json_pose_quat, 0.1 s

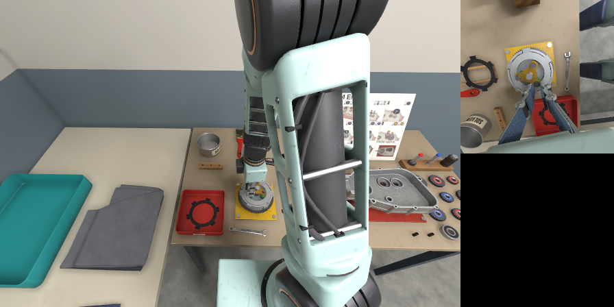R 352 75 119, 0 0 -100, -99 -11 0, 16. Base. Camera -4 137 752, 63 1 -77, 2 -100 0
{"arm": {"position": [0.352, 0.075, 0.119], "rotation": [0.001, 0.746, -0.666, 0.000], "gripper": 0.016}, "base": [0.000, 0.000, 0.000]}

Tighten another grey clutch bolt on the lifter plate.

{"arm": {"position": [0.352, 0.074, 0.125], "rotation": [0.001, 0.749, -0.663, 0.000], "gripper": 0.025}}
